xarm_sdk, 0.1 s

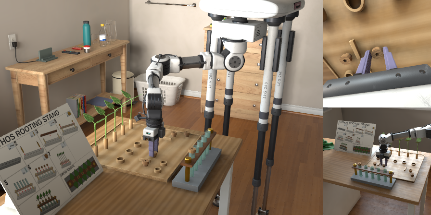R 803 -93 32, 0 -1 -100, -99 -17 0, 30. Base. Camera 2021 689 775, -80 -49 -35, -53 85 2
arm.set_servo_cartesian([803.1, -93.1, 32.4, -179.9, -0.4, -80.3])
arm.set_gripper_position(232)
base.move(0.0, 0.0, 0.0)

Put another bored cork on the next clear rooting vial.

arm.set_servo_cartesian([802.9, -93.3, 32.1, -179.9, -0.3, -80.4])
arm.set_gripper_position(1)
base.move(0.1, 0.0, 0.0)
